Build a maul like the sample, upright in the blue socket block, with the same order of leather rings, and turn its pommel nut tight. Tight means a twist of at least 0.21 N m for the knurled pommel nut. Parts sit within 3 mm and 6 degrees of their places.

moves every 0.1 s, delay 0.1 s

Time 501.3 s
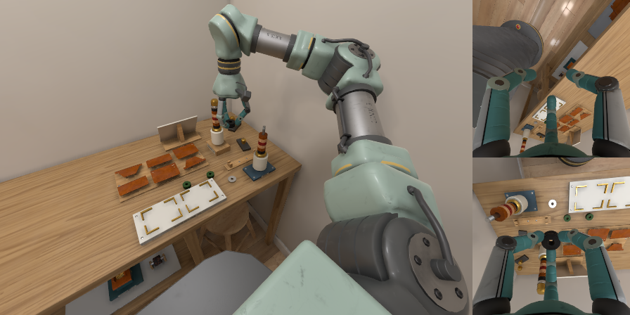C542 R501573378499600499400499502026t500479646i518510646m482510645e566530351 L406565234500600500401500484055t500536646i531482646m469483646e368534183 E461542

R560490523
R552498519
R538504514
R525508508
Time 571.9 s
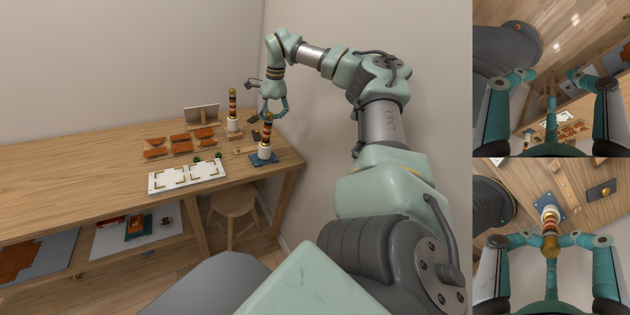C542 R532587403500600500584500554024t500479632i517509632m483511632e576535348 L406565234500600500401500484055t500536646i531482646m469483646e368534183 E461542

R501498498501571500500t500508496i490495494m510492493
R501498498500572500500i490496494
R501498498500572500500t500507496m509492493e498501501
R501498498500572500500m509493494
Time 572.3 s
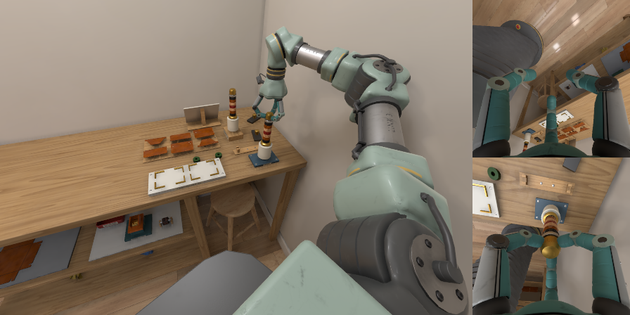C542 R532587403500600500597500477024t500479632i517509631m483510632e576537349 L406565234500600500401500484055t500536646i531482646m469483646e368534183 E461542

R501498497500571500500
R500498497500571500500
R500498497500571500500i491496495
R500498497500572500500m508493494
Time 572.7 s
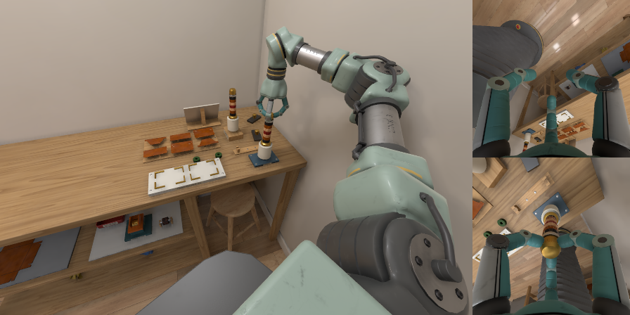C542 R532587402500600500552500414024t500479632i517509631m483510632e577538349 L406565234500600500401500484055t500536646i531482646m469483646e368534183 E461542

R500498497500572500500
R500498497500572500500
R500498498500571500500m508492494
R499498498500571500500
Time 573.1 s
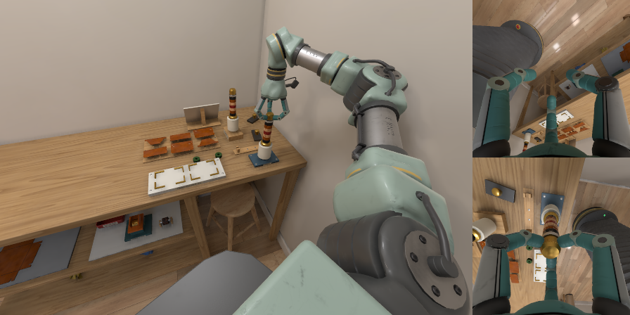C542 R532587402500600500474500403024t500479632i517509631m483510632e577540349 L406565234500600500401500484055t500536646i531482646m469483646e368534183 E461542

R499498498500571500500
R499498498500571500500
R499498498500571500500
R499498499500572500500
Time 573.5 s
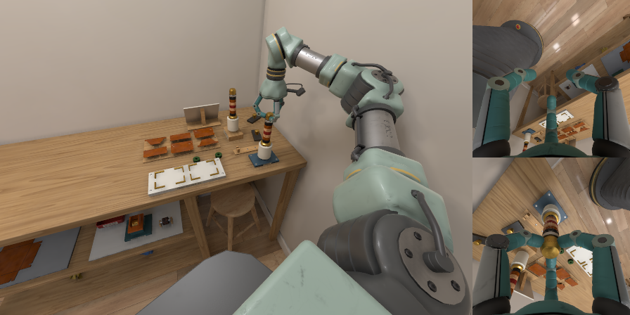C542 R532587402500600500413500451024t500479632i517509631m483510632e577543349 L406565234500600500401500484055t500536646i531482646m469483646e368534183 E461542

R499498499500572500500
R499498499500572500500
R499498499500571500500
R499498499500571500500
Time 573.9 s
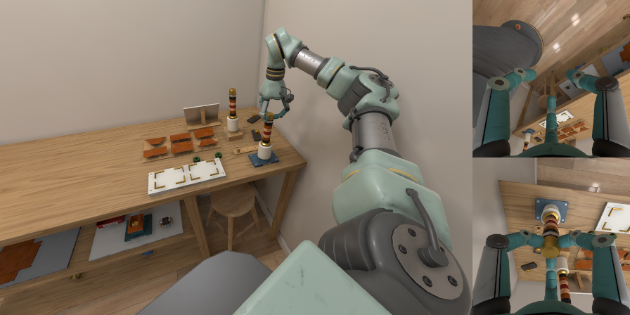C542 R531587402500600500404500528024t500479632i517509631m483510632e576545350 L406565234500600500401500484055t500536646i531482646m469483646e368534183 E461542

R499498500500571501500
R500498500500571500500
R500498500500571500500
R500498499500560500500
